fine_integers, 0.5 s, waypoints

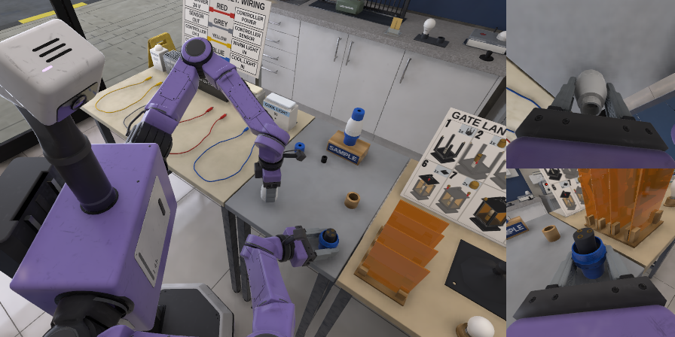R 551 61 30, 93 25 -26, 25 -97 0, 53. L 397 233 48, 0 0 -100, 5 -100 0, 53. Base. Camera 339 -349 769, 1 68 -73, 100 -2 0
55124,6141,2978,-23548,-3008,-18058,5300,39671,23290,4779,31387,856,10,5284,0,0,0

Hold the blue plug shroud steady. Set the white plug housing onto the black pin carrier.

55111,6101,2962,-23526,-2983,-18071,4298,45951,16202,12253,28325,13626,31,4300,-1,0,-1
